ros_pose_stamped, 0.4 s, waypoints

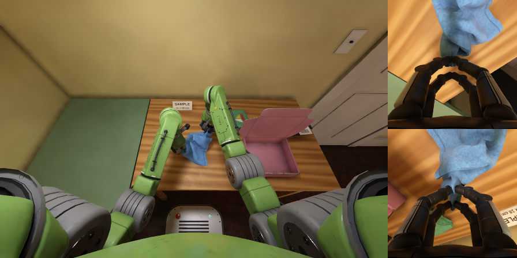R 540 -86 119, 1 0 -100, 47 88 1, 0, tips 18 -4 147, 18 11 146, -18 8 148, -18 -7 148. L 421 85 114, 0 0 -100, -72 -70 0, 0, tips 19 7 148, 18 -9 147, -18 -5 147, -18 4 147. Base. Head 0 57. Camera 103 0 798, 54 0 -84, 0 -100 0
right_pose: {position: {x: 0.5400, y: -0.0856, z: 0.1189}, orientation: {x: 0.241, y: 0.970, z: 0.002, w: 0.003}}
right_gripper: {position: 0.0000}
right_thumb: {thumb_x: 0.0178, thumb_y: -0.0038, thumb_z: 0.1468}
right_index: {index_x: 0.0184, index_y: 0.0106, index_z: 0.1461}
right_middle: {middle_x: -0.0184, middle_y: 0.0075, middle_z: 0.1482}
right_ring: {ring_x: -0.0184, ring_y: -0.0075, ring_z: 0.1480}
left_pose: {position: {x: 0.4210, y: 0.0845, z: 0.1143}, orientation: {x: 0.922, y: -0.388, z: 0.002, w: 0.001}}
left_gripper: {position: 0.0000}
left_thumb: {thumb_x: 0.0188, thumb_y: 0.0066, thumb_z: 0.1476}
left_index: {index_x: 0.0184, index_y: -0.0088, index_z: 0.1475}
left_middle: {middle_x: -0.0184, middle_y: -0.0047, middle_z: 0.1469}
left_ring: {ring_x: -0.0184, ring_y: 0.0044, ring_z: 0.1469}
base: {forward: 0.0000, left: 0.0000, turn_left: 0.000}
head: {pan: 0.000, tilt: 0.998}

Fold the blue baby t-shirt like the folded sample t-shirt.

right_pose: {position: {x: 0.5226, y: -0.0936, z: 0.1539}, orientation: {x: 0.369, y: 0.929, z: 0.001, w: -0.002}}
right_thumb: {thumb_x: 0.0184, thumb_y: 0.0255, thumb_z: 0.1271}
right_index: {index_x: 0.0184, index_y: -0.0290, index_z: 0.1195}
right_middle: {middle_x: -0.0184, middle_y: -0.0372, middle_z: 0.1154}
right_ring: {ring_x: -0.0184, ring_y: 0.0364, ring_z: 0.1151}
left_pose: {position: {x: 0.4342, y: 0.1024, z: 0.1491}, orientation: {x: 0.880, y: -0.475, z: 0.001, w: -0.002}}
left_thumb: {thumb_x: 0.0183, thumb_y: -0.0249, thumb_z: 0.1268}
left_index: {index_x: 0.0184, index_y: 0.0337, index_z: 0.1168}
left_middle: {middle_x: -0.0184, middle_y: 0.0347, middle_z: 0.1165}
left_ring: {ring_x: -0.0184, ring_y: -0.0349, ring_z: 0.1165}
base: {forward: 0.0001, left: 0.0001, turn_left: 0.000}
head: {pan: 0.002, tilt: 0.998}
